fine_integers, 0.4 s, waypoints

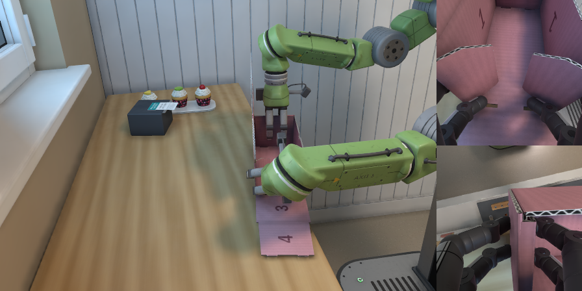R 439 -154 835, 1 5 -100, 19 98 5, 3, tips 18 -3 142, 18 16 141, -18 16 141, -18 -3 142. L 490 75 831, -10 -80 -59, -99 12 0, 126, tips 18 83 143, 18 -58 146, -18 -34 148, -18 30 148. Base. Camera 685 813 1326, -8 -88 -46, -99 12 -6
43911,-15411,83529,3018,31190,816,319,1817,-303,14208,1842,1616,14149,-1842,1645,14148,-1842,-282,14223,49009,7548,83110,15419,-17423,7782,12556,1812,8348,14303,1842,-5807,14608,-1842,-3431,14750,-1842,2991,14776,0,0,0

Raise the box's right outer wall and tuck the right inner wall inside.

44059,-15151,82900,3044,31220,843,0,1817,1596,13008,1842,-264,13422,-1842,-336,13346,-1842,2543,12231,49610,11134,85708,13520,-16510,8446,12610,1811,9823,13217,1842,-5420,14722,-1842,-4059,14504,-1842,2440,14727,1,-13,-7
